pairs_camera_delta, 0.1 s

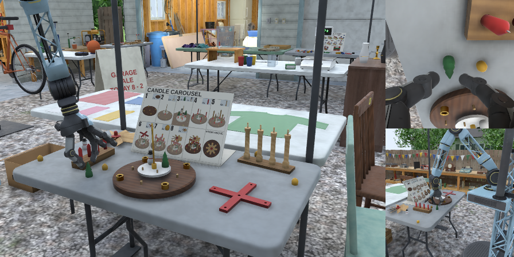R -391 113 1347, 25 94 22, 50 -32 81, 32, tips 0 -30 176, 30 125 157, 0 26 178, -30 124 157. Base. Camera 578, -1 -95 -30

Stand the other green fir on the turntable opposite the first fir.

position x=+0 y=+27 z=+9 rotation rx=+0.1 ry=+0.0 rz=+0.0 grip=-20 thumb thumb_x=+0 thumb_y=+12 thumb_z=+0 index index_x=+0 index_y=-1 index_z=+0 middle middle_x=+0 middle_y=-10 middle_z=+0 ring ring_x=+0 ring_y=-1 ring_z=+1 | base forward=+0 left=+0 turn_left=+0.0
